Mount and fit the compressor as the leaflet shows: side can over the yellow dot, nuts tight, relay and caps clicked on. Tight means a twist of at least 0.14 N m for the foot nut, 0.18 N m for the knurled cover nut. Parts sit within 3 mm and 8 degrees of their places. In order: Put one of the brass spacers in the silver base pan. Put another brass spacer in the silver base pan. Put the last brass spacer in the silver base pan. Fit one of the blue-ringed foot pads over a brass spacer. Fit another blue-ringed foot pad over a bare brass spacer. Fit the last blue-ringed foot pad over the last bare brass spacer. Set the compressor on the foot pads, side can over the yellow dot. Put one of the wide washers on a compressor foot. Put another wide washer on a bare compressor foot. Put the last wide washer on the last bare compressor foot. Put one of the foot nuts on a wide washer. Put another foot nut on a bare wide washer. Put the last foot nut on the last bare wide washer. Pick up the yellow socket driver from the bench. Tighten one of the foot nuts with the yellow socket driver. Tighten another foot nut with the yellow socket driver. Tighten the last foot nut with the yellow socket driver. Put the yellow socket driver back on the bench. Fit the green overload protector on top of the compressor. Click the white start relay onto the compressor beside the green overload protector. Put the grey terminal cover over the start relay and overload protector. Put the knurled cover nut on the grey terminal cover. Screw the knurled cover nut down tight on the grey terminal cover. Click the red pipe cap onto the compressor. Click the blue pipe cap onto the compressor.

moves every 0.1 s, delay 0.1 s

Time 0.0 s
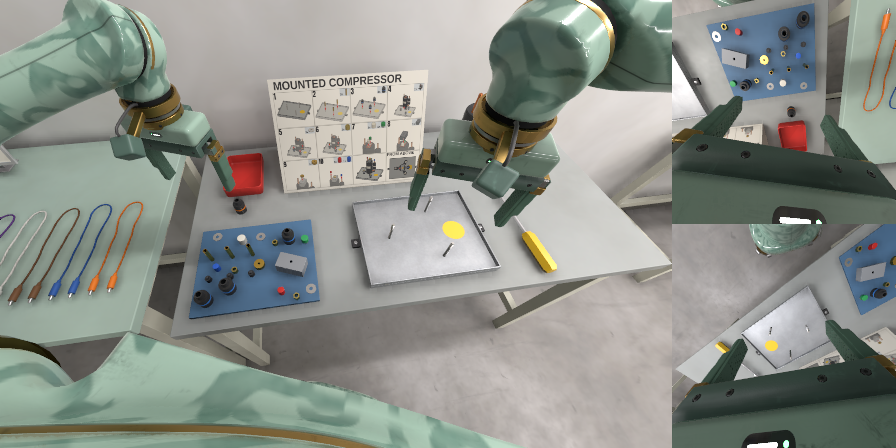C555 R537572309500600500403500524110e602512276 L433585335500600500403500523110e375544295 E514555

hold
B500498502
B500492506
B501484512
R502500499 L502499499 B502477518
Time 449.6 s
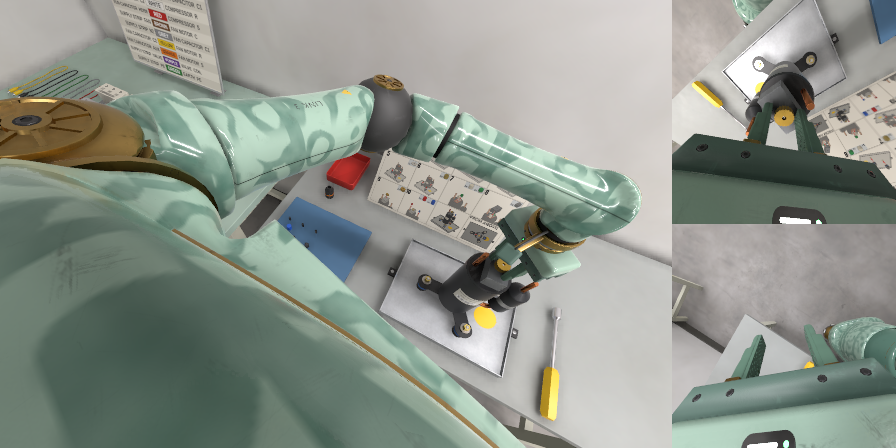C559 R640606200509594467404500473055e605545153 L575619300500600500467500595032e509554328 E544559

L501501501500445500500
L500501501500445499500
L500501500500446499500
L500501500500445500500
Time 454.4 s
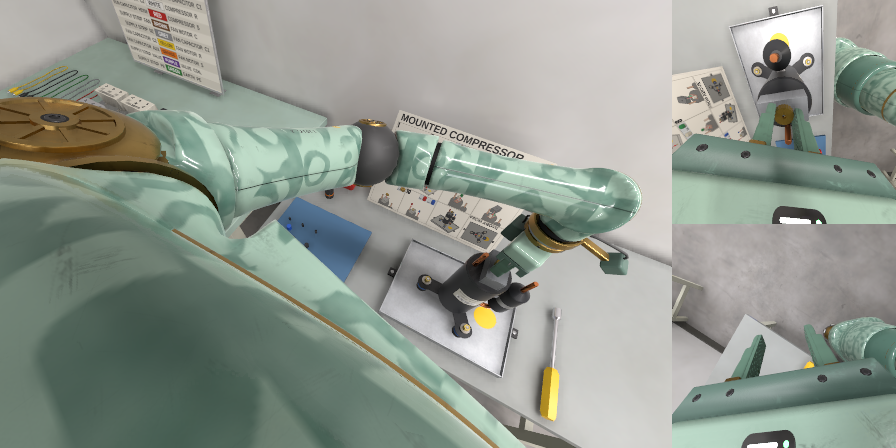C559 R640606200509594467404500473055e605545153 L575619300500600500422500438024e506567323 E544559

L500500500501500500510
L500500500501500500508
L499500500500496500500
L499500500500477500500
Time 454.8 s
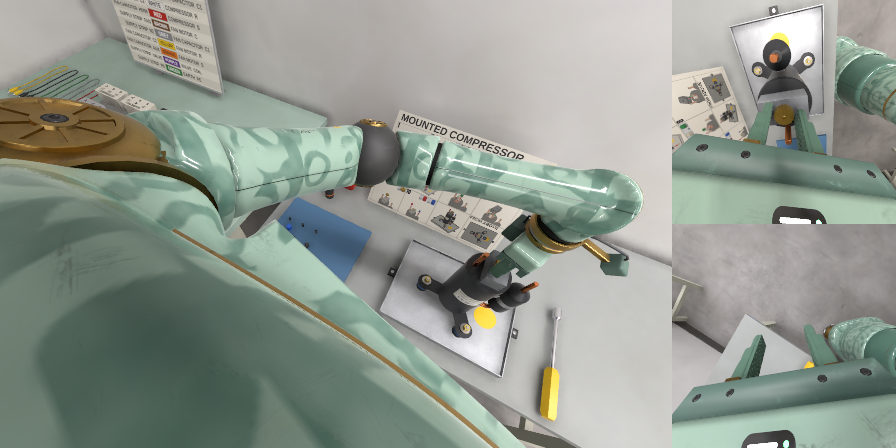C559 R640606200509594467404500473055e605545153 L575619300500600500421500438032e506567323 E544559

L500500500500458500500
L500500500500448500500e500500500
L500500500499445499500
L500500499499445499500
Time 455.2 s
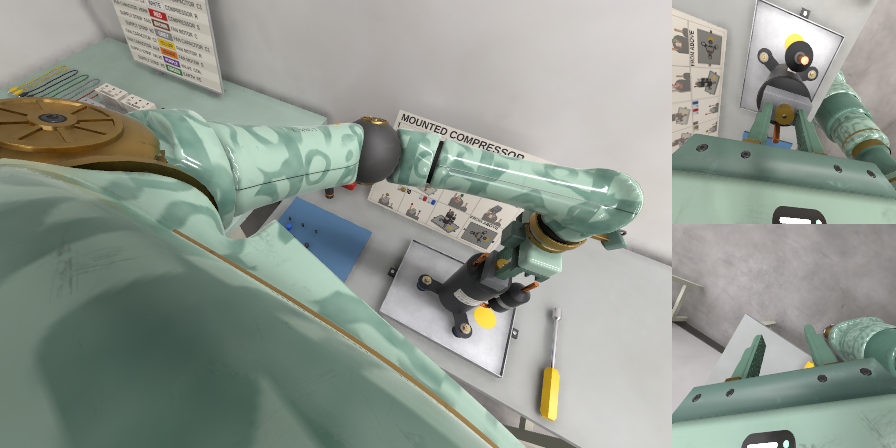C559 R640606200509594467404500473055e605545153 L575619300500600500461500408032e506566323 E544559

L500500500500445500500
L500500500500445500500
L500500500500445500500
L500500500500445500500
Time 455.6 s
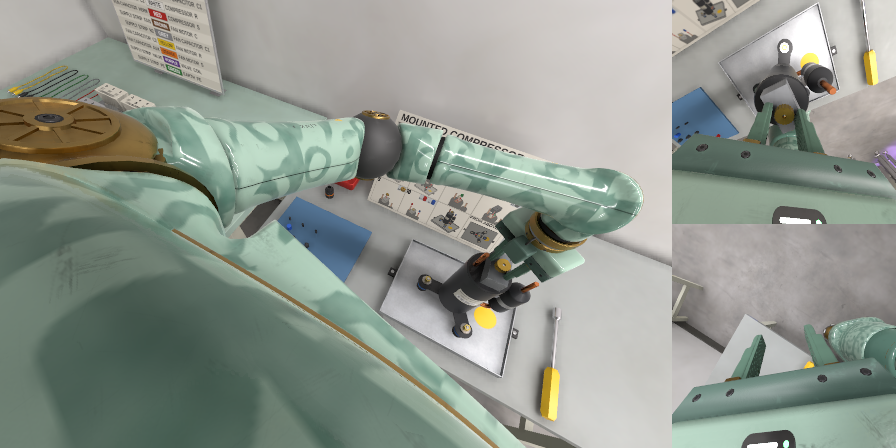C559 R640606200509594467404500473055e605545153 L575619300500600500548500412032e507564324 E544559

L499500500500445500500
L499500500500446500500
L500501500500446499500
L500501500500445499500
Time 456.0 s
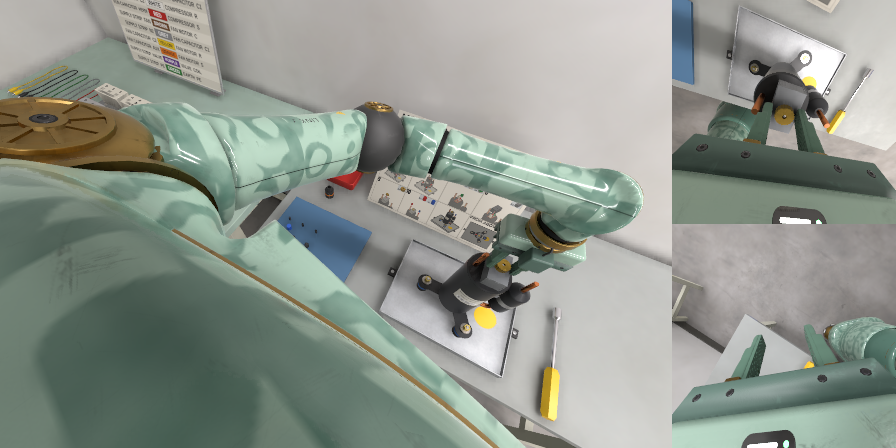C559 R640606200509594467404500473055e605545153 L575619300500600500596500472032e507562325 E544559

L499501499499445500500
L500501498499445500500
L500501498499445500500
L501501497499445499500
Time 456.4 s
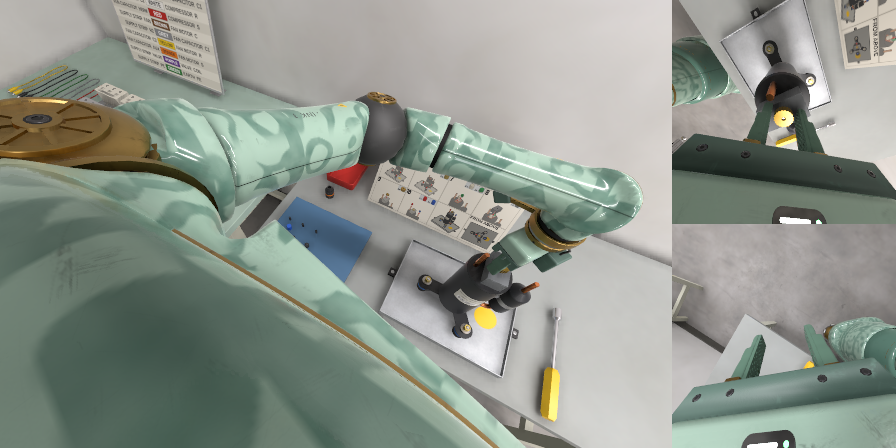C559 R640606200509594467404500473055e605545152 L575619300500600500587500549032e508559326 E544559

L501501499500445499500
L501501499500445500500
L501501499500445500500
L501501499500445499500
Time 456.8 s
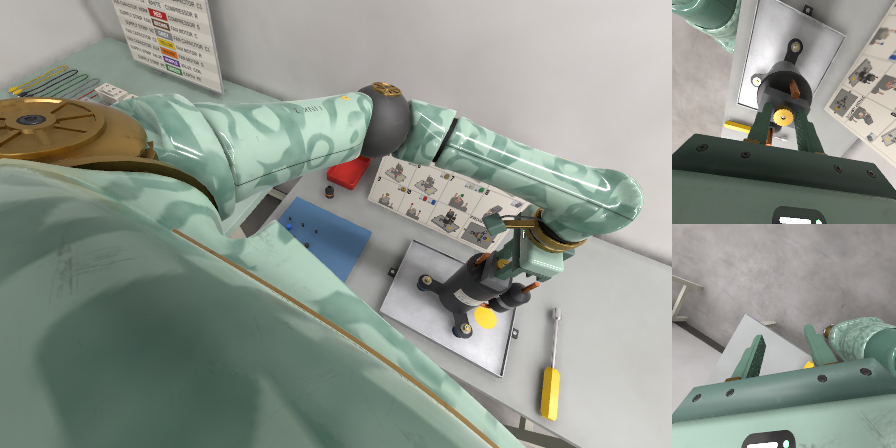C559 R640606200509594467404500473055e605545153 L575619300500600500526500597032e508556327 E544559

L501501500500445499500
L500501500500445499500
L500501500500445500500
L500501500500445499500
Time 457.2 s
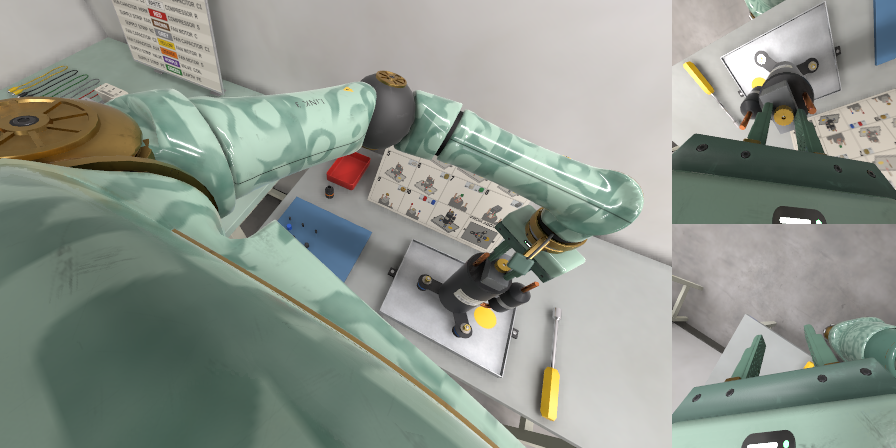C559 R640606200509594467404500473055e605545153 L575619300500600500449500586032e509553328 E544559

L501501501500445499500
L500501501500445500500
L500501500499445500500
L500501499500445499500e501496500
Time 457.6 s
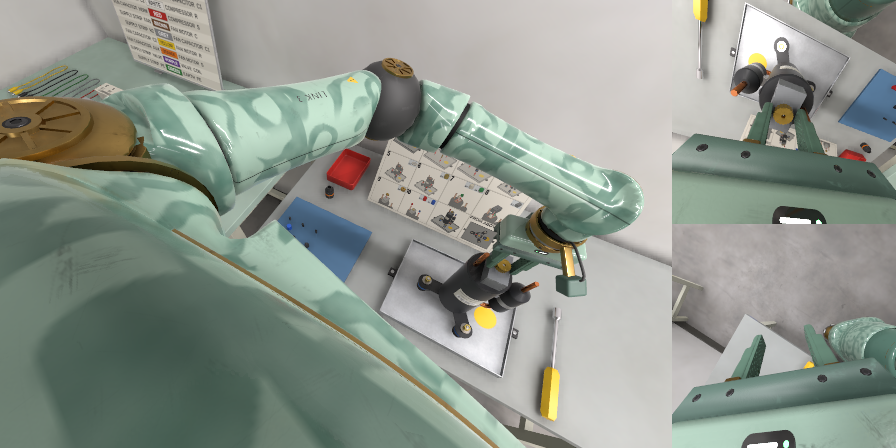C559 R640606200509594467404500473055e605545153 L575619300500600500403500523032e510550328 E544559

L500501500500449499500
L500501499500467500500
hold
hold
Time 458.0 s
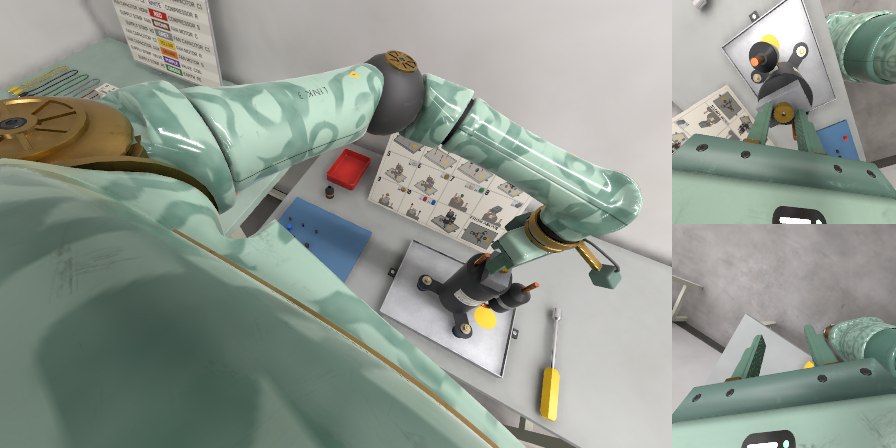C559 R640606200509594467404500473055e605545152 L575619300500600500406500467032e510548328 E544559

L501501498
L501501499499501499494
hold
L500501499500500499494
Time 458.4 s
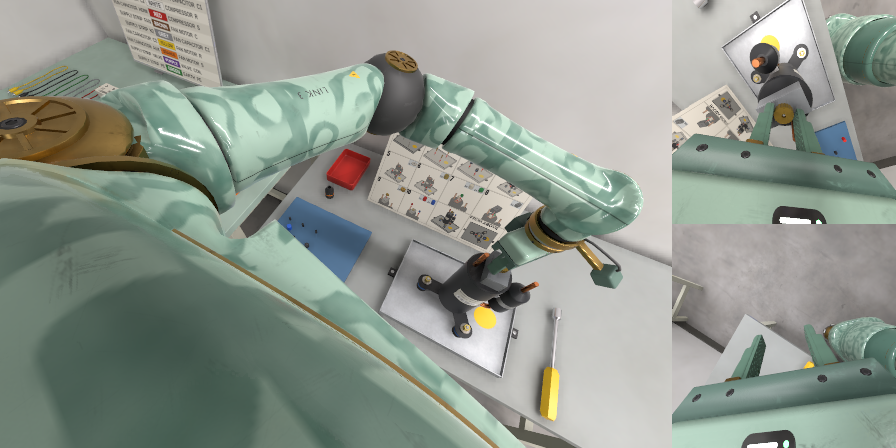C559 R640606200509594467404500473055e605545153 L575619300500600500406500465026e510548328 E544559

hold
L500501499500501500494
hold
hold
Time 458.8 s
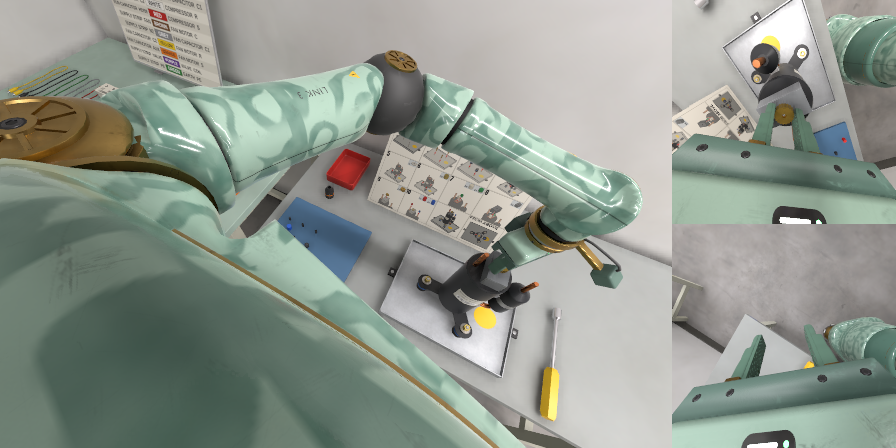C559 R640606200509594467404500473055e605545153 L575619300500600500406500465025e510548328 E544559

hold
L500501499500504500500
L500501499500522500500
L500501499500543500500
L499501499500554500500
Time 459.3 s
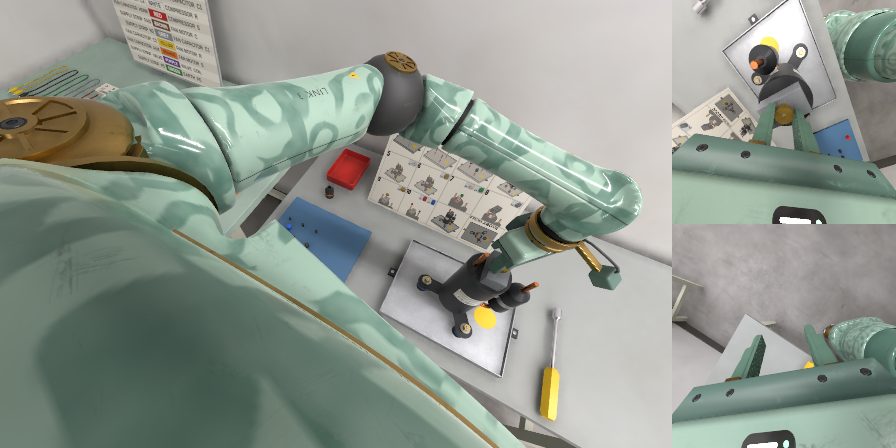C559 R640606200509594467404500473055e605545153 L575619300500600500403500476025e510548328 E544559

L499501499500556500500
L499501499501556500500
L499501500501556500500
L499501500500556500500
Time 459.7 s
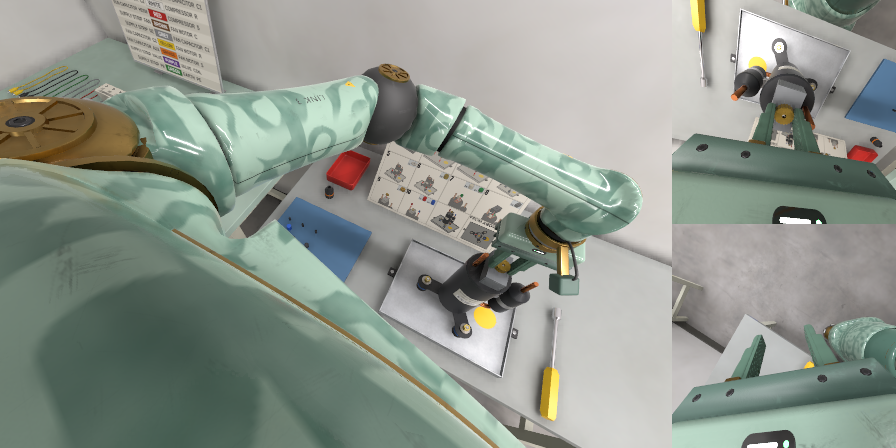C559 R640606200509594467404500473055e605545153 L575619300500600500414500551025e509552328 E544559

L499501500500556501500
L499501500500556501500
L499501500500557500500
L499501500501557500500
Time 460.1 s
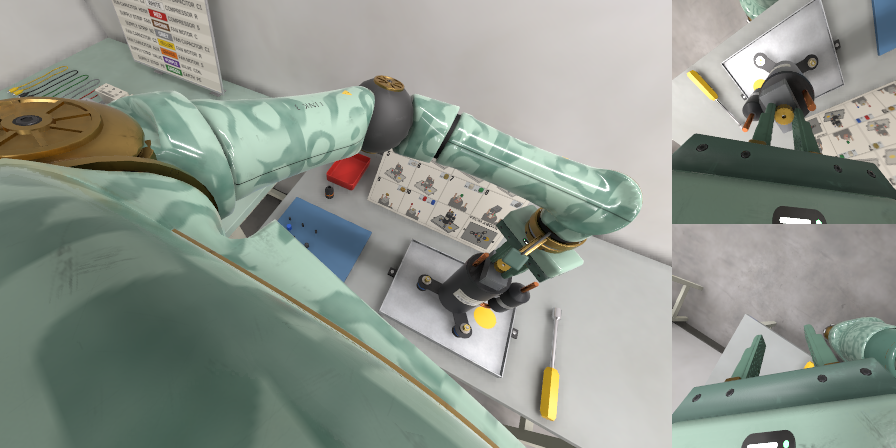C559 R640606200509594467404500473055e605545153 L575619300500600500476500597024e508555327 E544559

L499501500501556500500
L499501500501556500500
L499501500501556500500
L499501500501556501504
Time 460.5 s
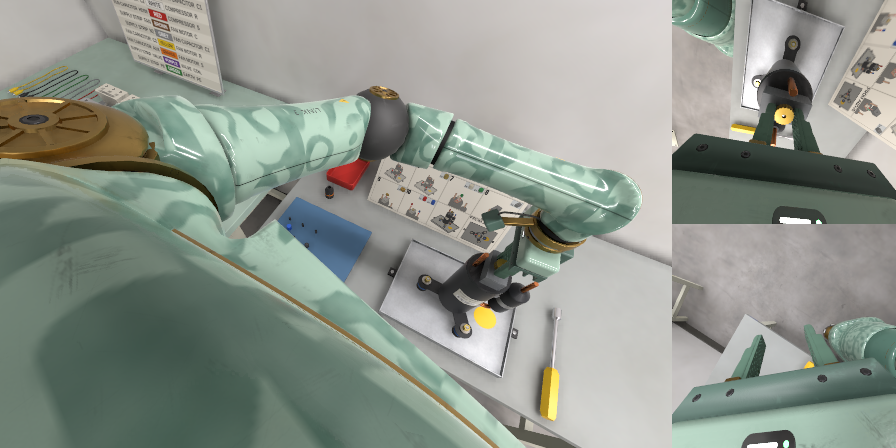C559 R640606200509594467404500473055e605545153 L575619300501600500553500585024e508558327 E544559

L499501500501556501500
L499501501501556500500
L499501501500556500500
L499501501500556500500
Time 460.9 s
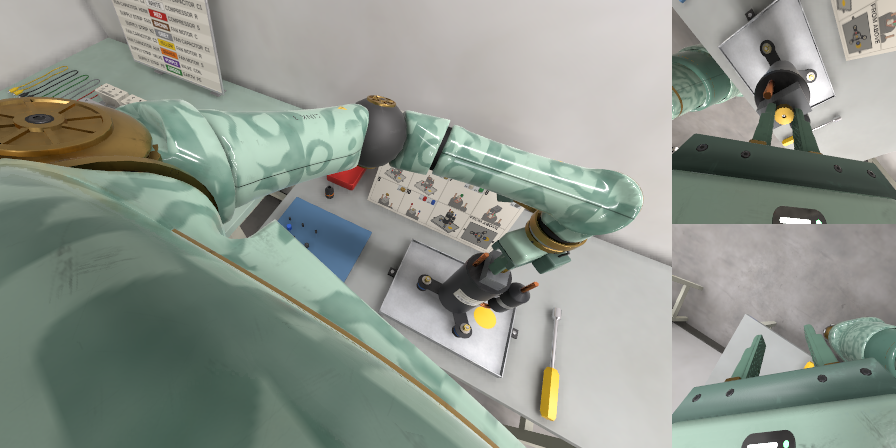C559 R640606200509594467404500473055e605545153 L575619300500600500598500521024e507561326 E544559

L499500501501557500500
L500500501501556500500
L500500501501556500500
L500500500501555500500
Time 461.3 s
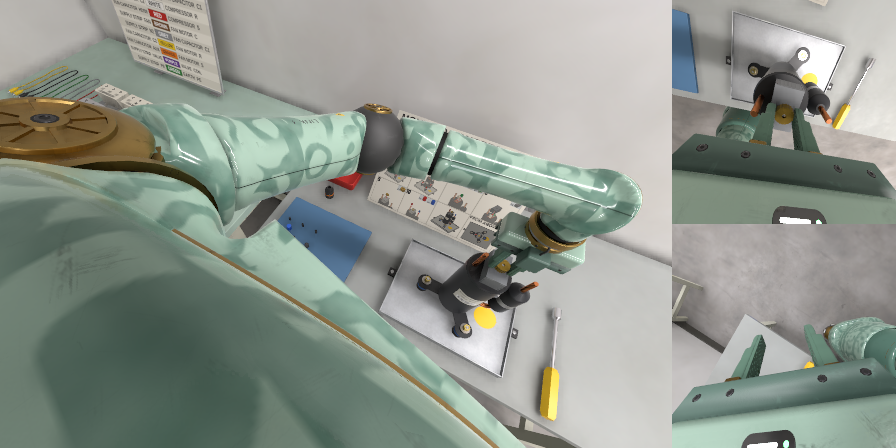C559 R640606200509594467404500473055e605545153 L575619300500600500583500445024e507563325 E544559

L500500500501555500500
L500500500501555500500
L500500500501555500500
L500500500501555500500
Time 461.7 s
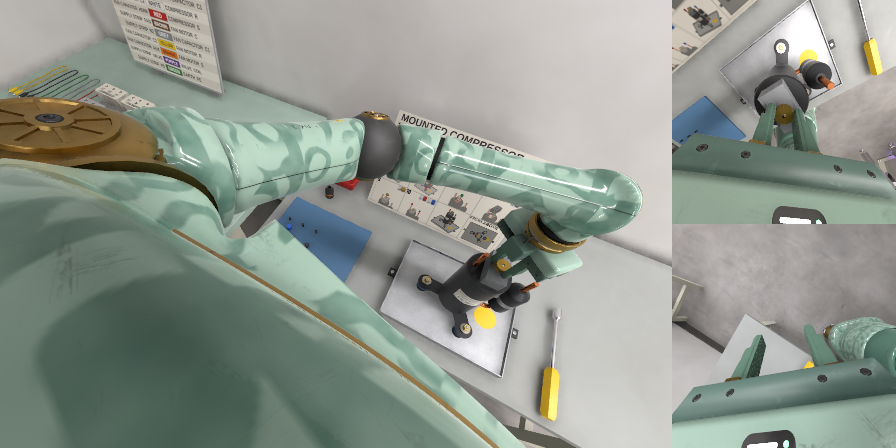C559 R640606200509594467404500473055e605545153 L575620300500600500518500402024e506565324 E544559

L500500500501555500500
L499500500501555500500
L499500500501551500500
L499500500500533500500
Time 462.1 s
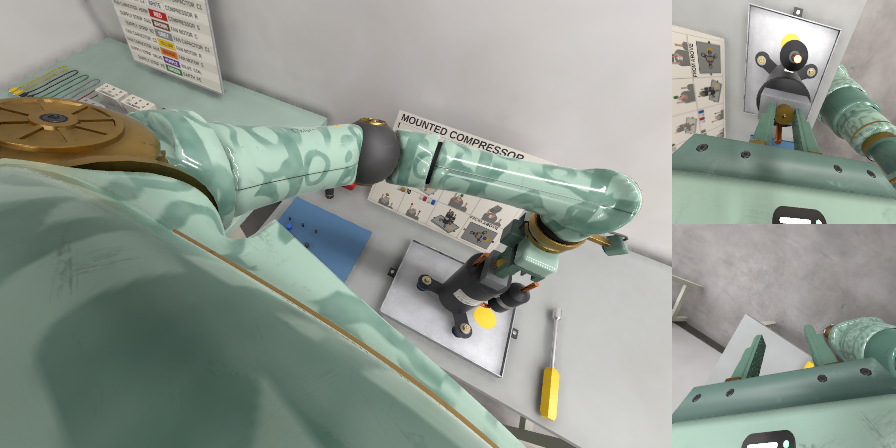C559 R640606200509594467404500473055e605545153 L575620300500600500451500413024e506567323 E544559

hold
L499500500500502500500
hold
L499500500500500500510
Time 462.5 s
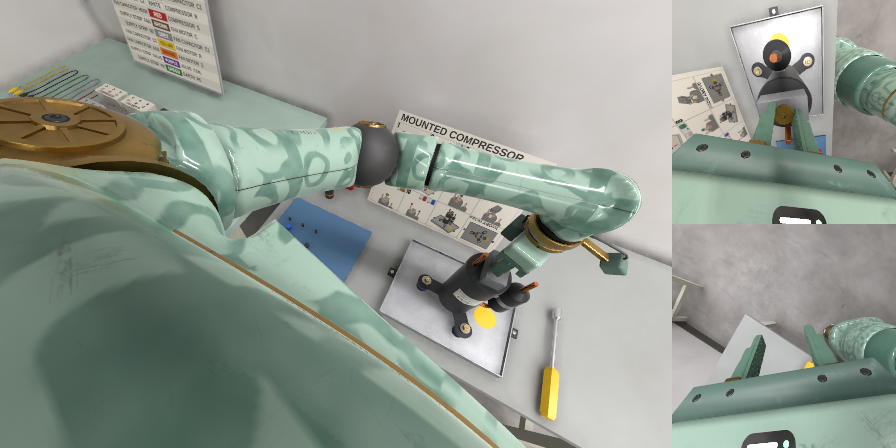C559 R640606200509594467404500473055e605545153 L575620300501600500421500438024e506567323 E544559

L499500500500500500508
L500500500500496500500
L500500500500478500500
L500500500500458500500
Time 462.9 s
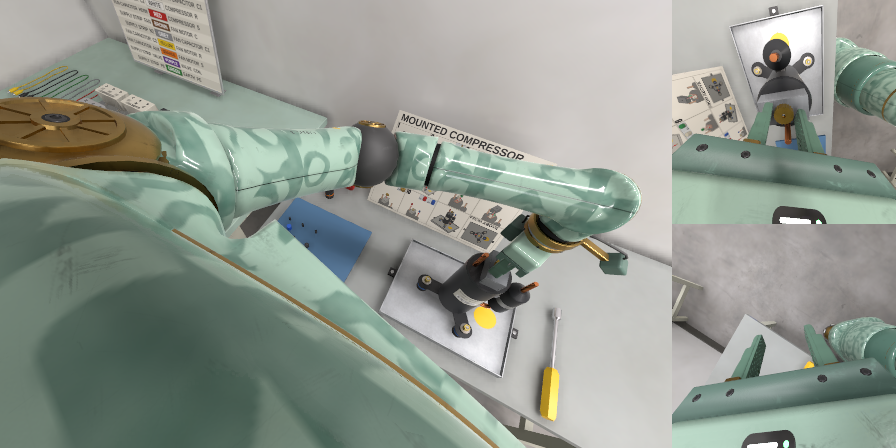C559 R640606200509594467404500473055e605545153 L575620300500600500423500437032e506567323 E544559

L500500500500447500500
L500500499500445500500
L500500499500445499500
L500500499500445499500
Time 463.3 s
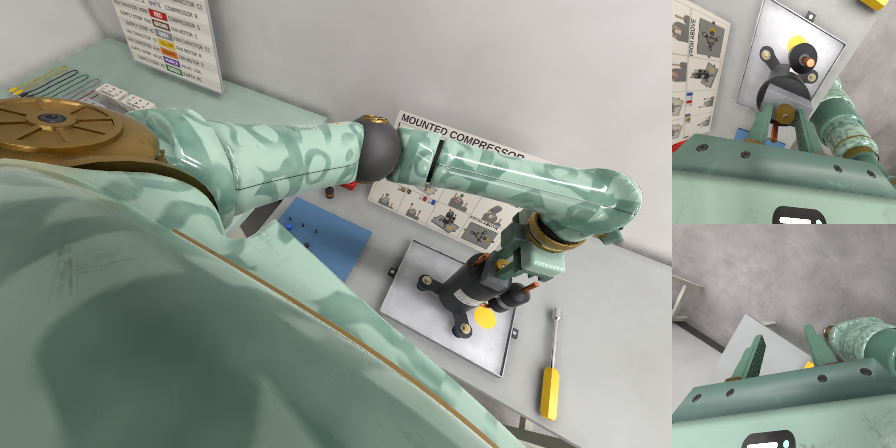C559 R640606200509594467404500473055e605545153 L575620300500600500480500402032e507565324 E544559

L500501500499445500500
L500501501499445500500e500499501
L499500501500445500500
L499500499500446500500
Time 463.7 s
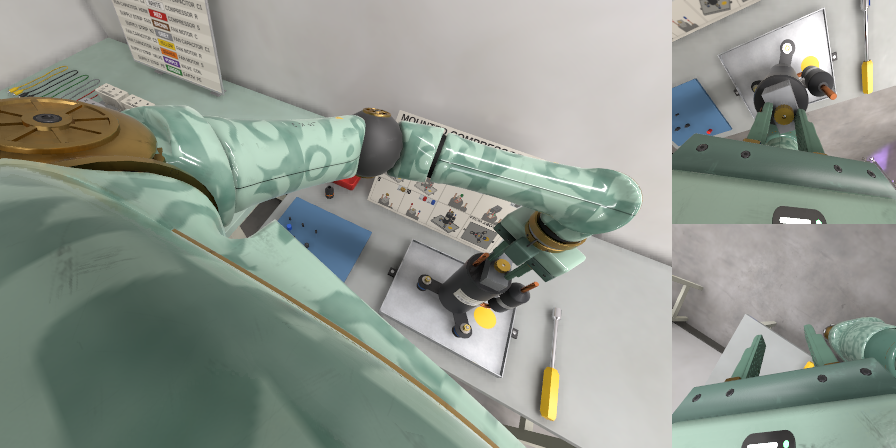C559 R640606200509594467404500473055e605545153 L575619300500600500556500417032e507564325 E544559

L499500499500446500500
L500501499500445500500
L500501499499445499500
L500501499499445499500
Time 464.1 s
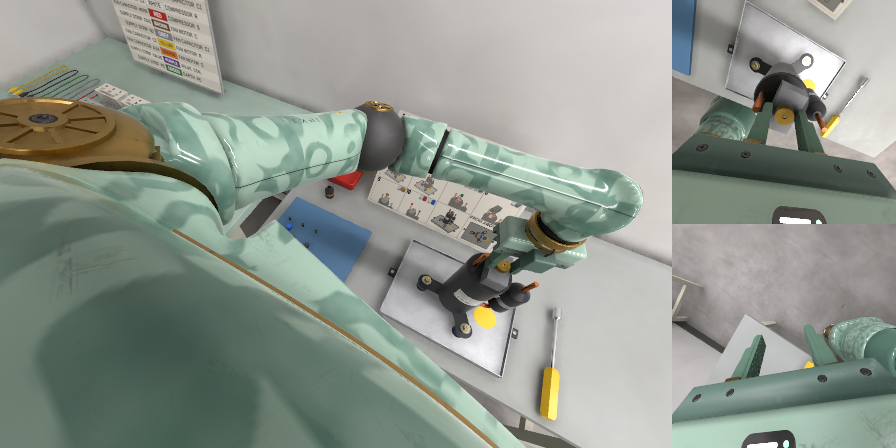C559 R640606200509594467404500473055e605545153 L575619300500600501598500482032e507562325 E544559

L500501499499445500500
L500501498499445500500
L501501497500445499500
L501501498500445499500
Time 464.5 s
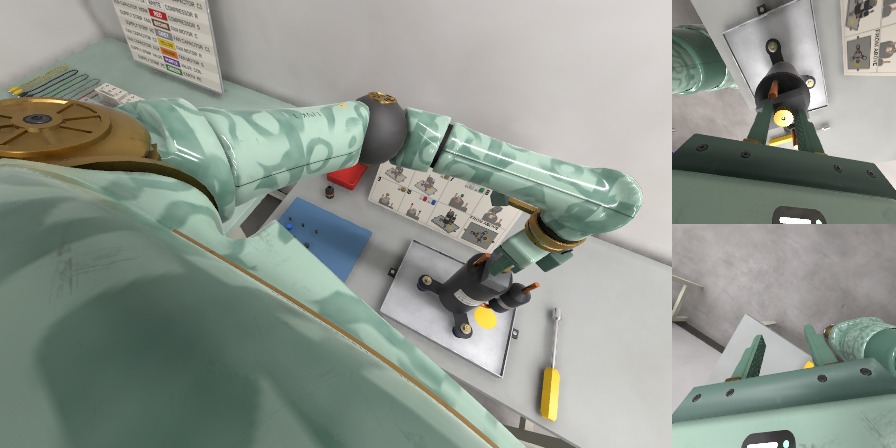C559 R640606200509594467404500473055e605545152 L575619300500600500587500549032e508559326 E544559

L501501499500445499500
L500501500499445500500
L501501499499445500500
L501501500500445499500
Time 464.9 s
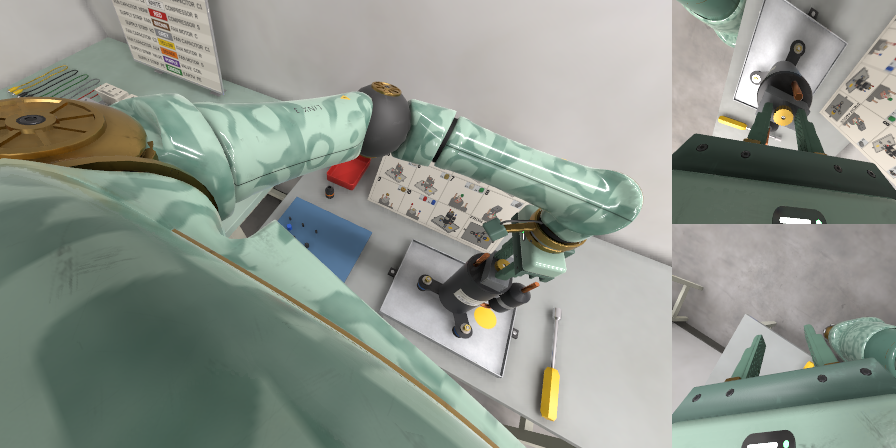C559 R640606200509594467404500473055e605545153 L575619300500600500516500599032e509556327 E544559

L501501500500445499500
L500501501500445500500
L500501501500445500500
L501501500500445499500
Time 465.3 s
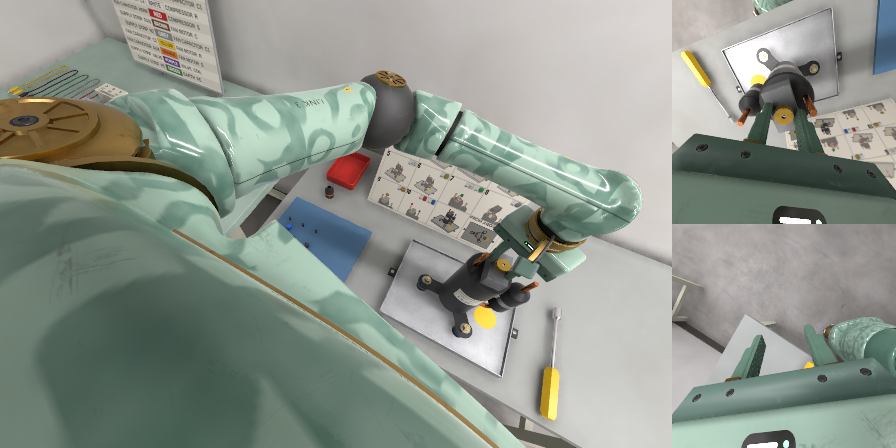C559 R640606200509594467404500473055e605545153 L575619300500600500441500581032e509553328 E544559

L500501500500445499500
L500501500500445500500
L499501499499445500500
L500501498500449499500
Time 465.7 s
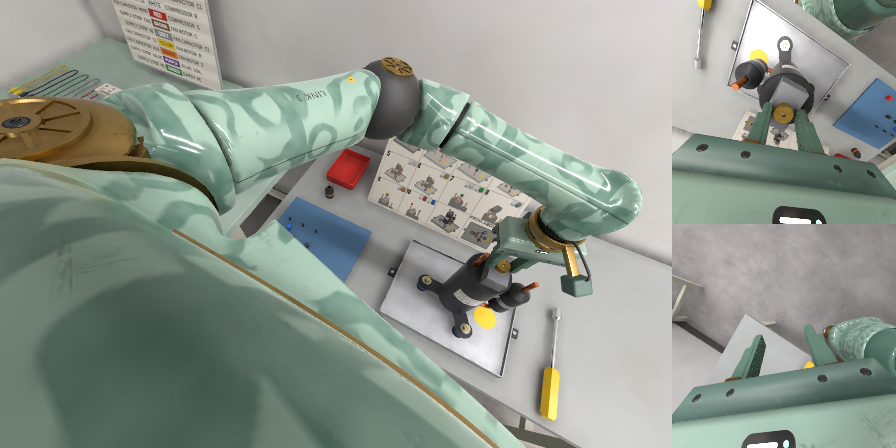C559 R640606200509594467404500473055e605545153 L575619300500600501403500523032e510549328 E544559

L500501499500468499500e501499500
L501501498499488500494
hold
L501501498500500499500
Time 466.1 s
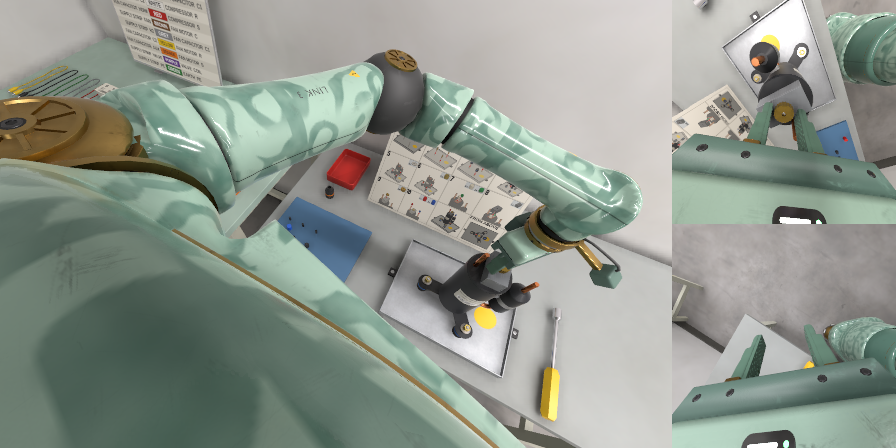C559 R640606200509594467404500473055e605545152 L575619300500600500406500466032e510548328 E544559

L500501498500500499494
hold
hold
hold
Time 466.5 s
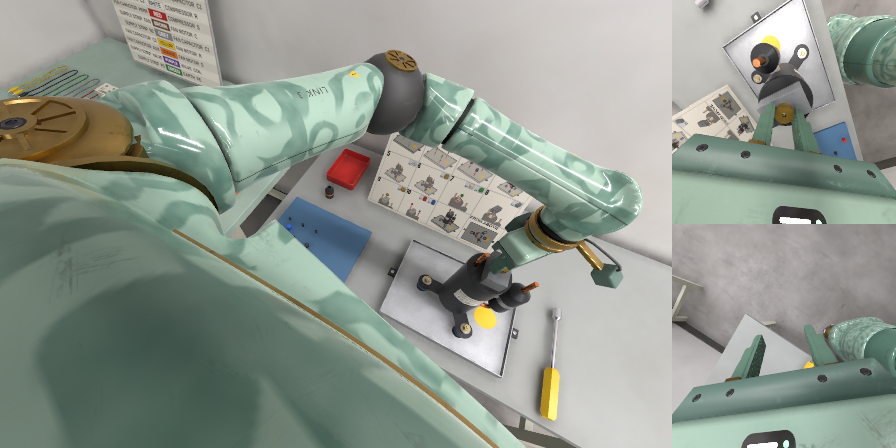C559 R640606200509594467404500473055e605545153 L575619300500600500406500465025e510548328 E544559

L500501499500501500494
L500501499500504500500
L500501499500523500500
L500501499500543500500
L500501499500554500500
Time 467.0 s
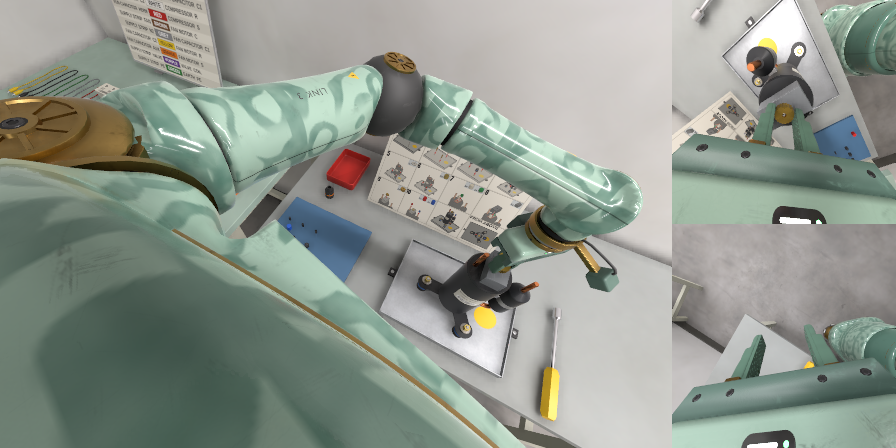C559 R640606200509594467404500473055e605545153 L575619300500600500401500485025e510548328 E544559

L499501499500556500500
L499501499500556500500
L499501499501556500500
L499501499501556500500
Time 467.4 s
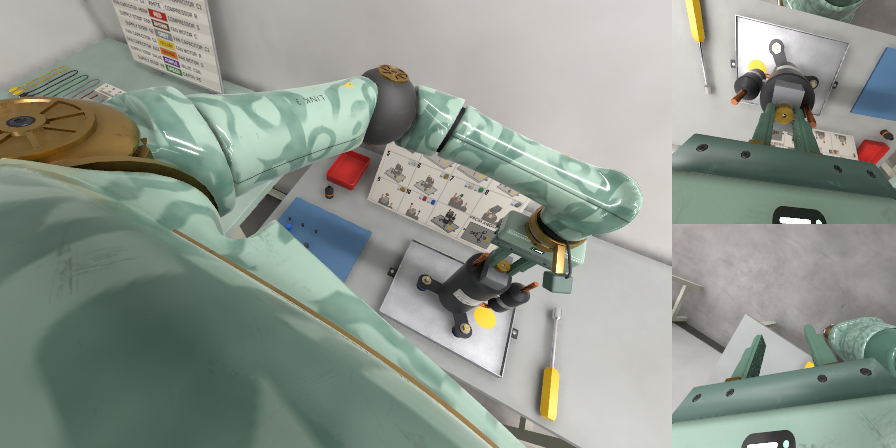C559 R640606200509594467404500473055e605545153 L575619300500600500419500559025e509552328 E544559

L499501500500556500500
L499501500500557501500
L499501500501557501500
L499501500501556500500
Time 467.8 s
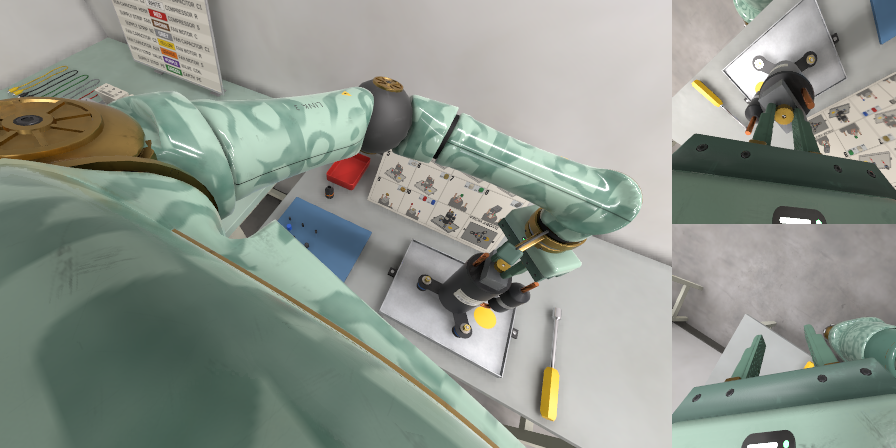C559 R640606200509594467404500473055e605545153 L575619300500600500487500599024e508555327 E544559

L499501500501556500500
L499501500501556500500
L499501500501556501500
L499501500501556501500
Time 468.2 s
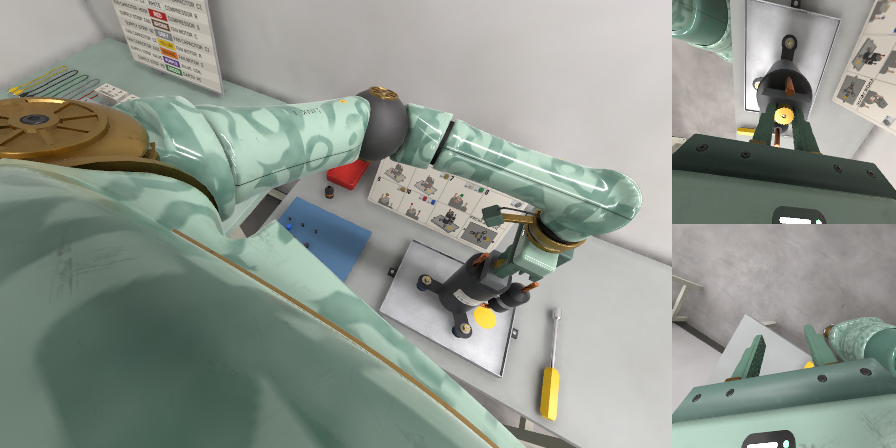C559 R640606200509594467404500473055e605545153 L575619300501600500553500585024e507558327 E544559

L499501500501557500500
L499501500500556500500
L499501500501556500500
L499501500501556500500
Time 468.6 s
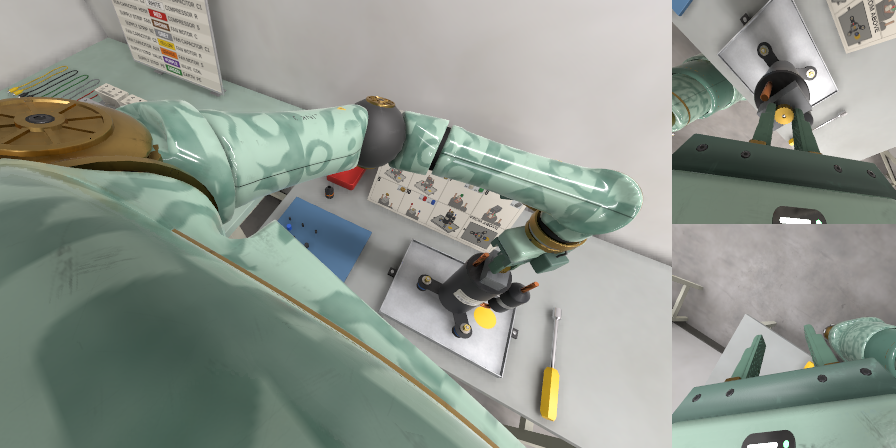C559 R640606200509594467404500473055e605545153 L575619300500600500599500512024e507560326 E544559

L499501500501556500500
L499501501500556500500
L499500501500556500500
L499500500501556500500
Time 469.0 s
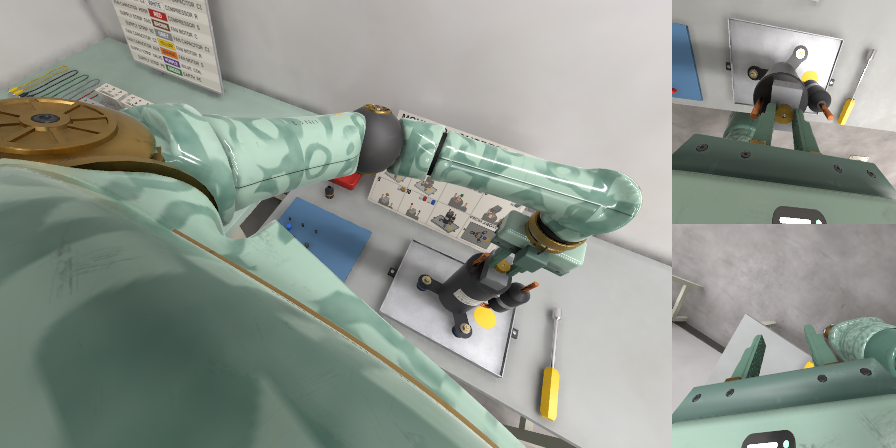C559 R640606200509594467404500473055e605545153 L575619300500600500584500445024e507563325 E544559

L500500500501556500500
L500500500501556500500
L500500500501555500500
L500500500501555500500
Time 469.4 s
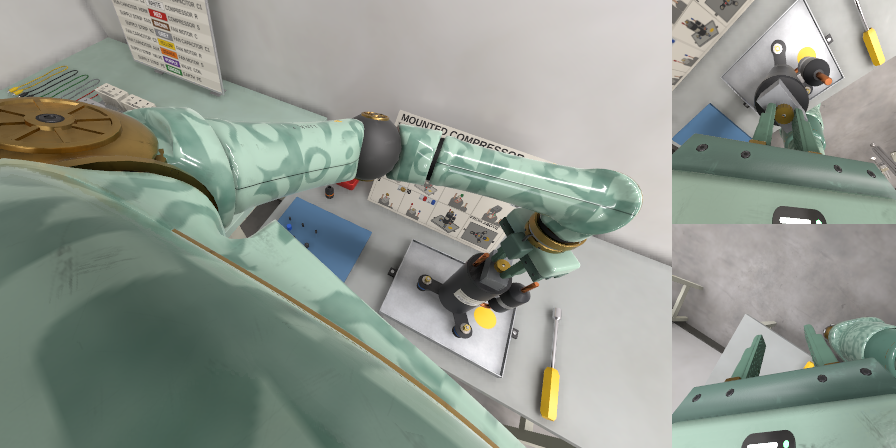C559 R640606200509594467404500473055e605545153 L575619300501600500518500402024e506565324 E544559

L499500500501555500500
L499500500501555500500
L499500500501551500500
L499500500501533500500
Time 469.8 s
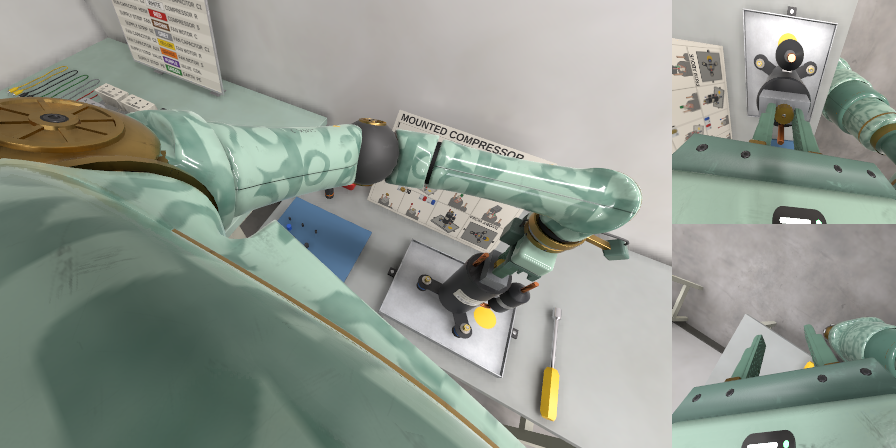C559 R640606200509594467404500473055e605545153 L575619300501600500435500424024e506567323 E544559

L499500500501513500500
hold
hold
L499500500500500500510
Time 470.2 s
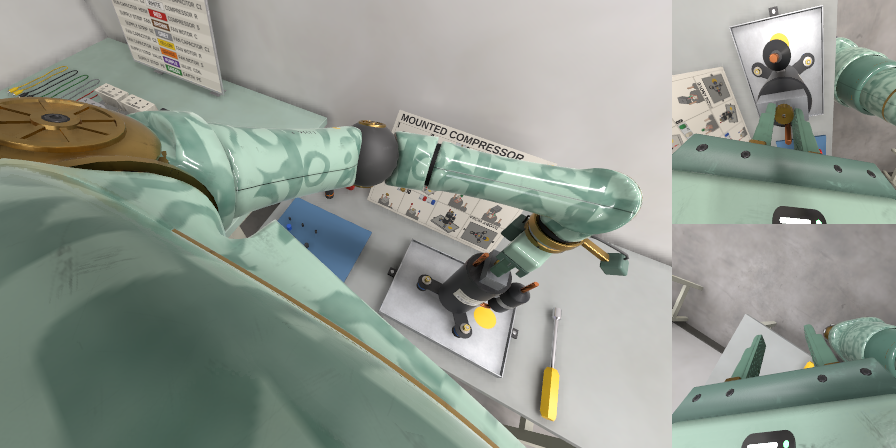C559 R640606200509594467404500473055e605545153 L575619300501600500421500438024e506567323 E544559

L499500500500500500508
hold
L500500501
L500500501501496500500
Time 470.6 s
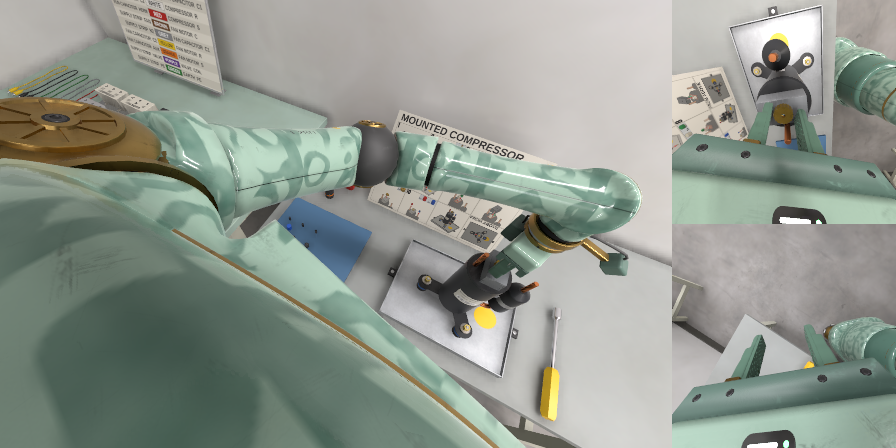C559 R640606200509594467404500473055e605545153 L575619300500600500421500438032e506567323 E544559

L500500500500478500500
L500500500500458500500
L500500500500448500500
L500500500500446500500
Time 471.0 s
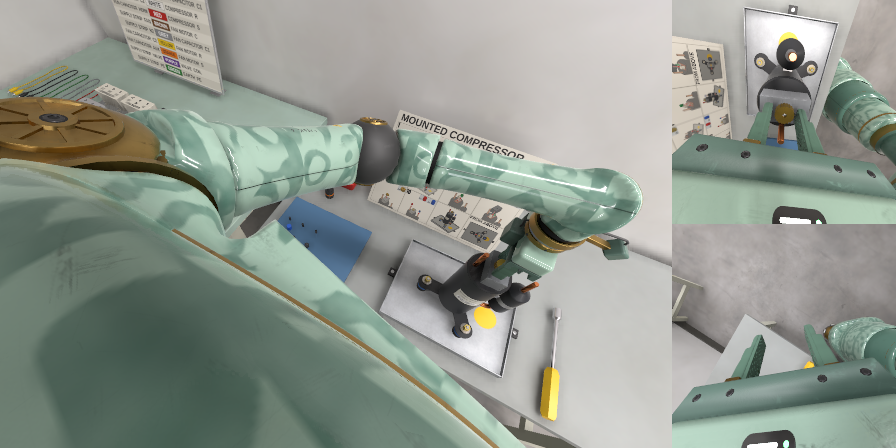C559 R640606200509594467404500473055e605545153 L575619300500600500452500412032e506566323 E544559

L500500499500446499500e499500501
L500500499500446499500
L500501500499446499500
L500501501499446500500
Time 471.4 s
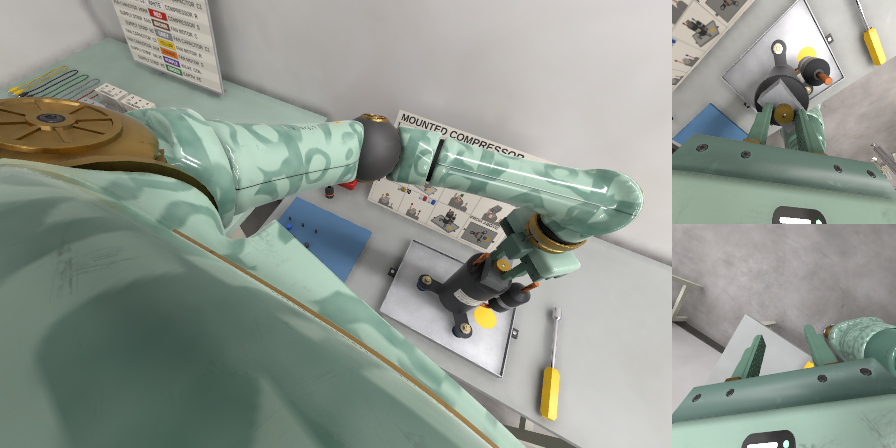C559 R640606200509594467404500473055e605545153 L575619300500600500528500404032e506565324 E544559

L500500500500446500500
L499500499500446500500
L499500499500446500500
L499500500499446500500
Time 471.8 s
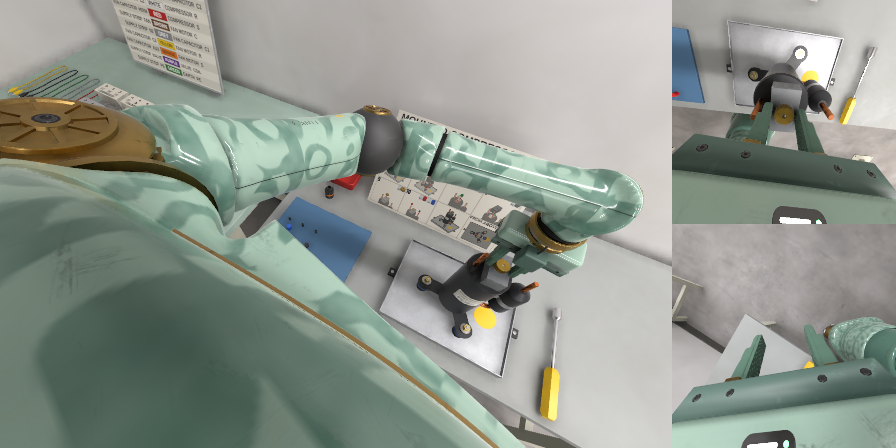C559 R640606200509594467404500473055e605545153 L575619300500600500587500451032e507563325 E544559

L500501499499446499500
L500501500500446499500
L500501498499446500500
L500501497499446500500
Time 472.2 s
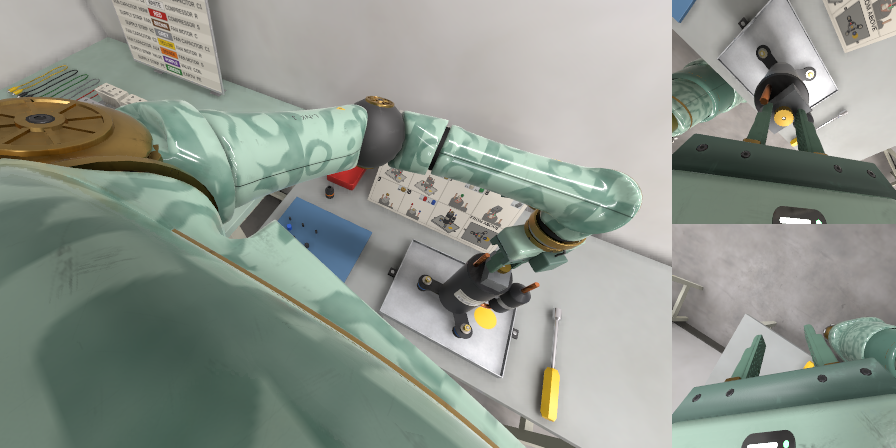C559 R640606200509594467404500473055e605545152 L575619300500600501596499527032e507561326 E544559

L501501497499445500500
L501501498500446500500
L501501500500446499500
L500501500500446499500
